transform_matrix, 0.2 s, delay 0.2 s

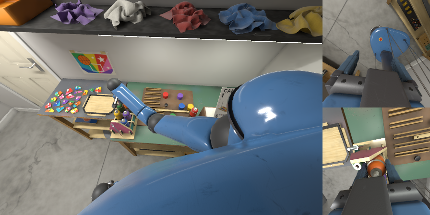R 634 -33 1048, 15 -9 -98, -53 -85 0, 51. L 172 220 885, 0 0 -100, 5 -100 0, 94. Base. Head -28 58. Camera 92 -32 1741, 47 -25 -85, -47 -88 0
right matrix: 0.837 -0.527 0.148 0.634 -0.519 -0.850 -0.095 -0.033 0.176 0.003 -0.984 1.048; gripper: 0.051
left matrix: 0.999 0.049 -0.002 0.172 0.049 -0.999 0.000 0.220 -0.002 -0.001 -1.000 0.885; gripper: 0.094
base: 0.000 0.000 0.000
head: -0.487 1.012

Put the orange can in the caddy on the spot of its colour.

right matrix: 0.837 -0.527 0.148 0.633 -0.519 -0.850 -0.095 -0.033 0.176 0.003 -0.984 1.023; gripper: 0.041
left matrix: 0.999 0.049 -0.002 0.171 0.049 -0.999 0.001 0.220 -0.002 -0.001 -1.000 0.885
head: -0.489 1.011
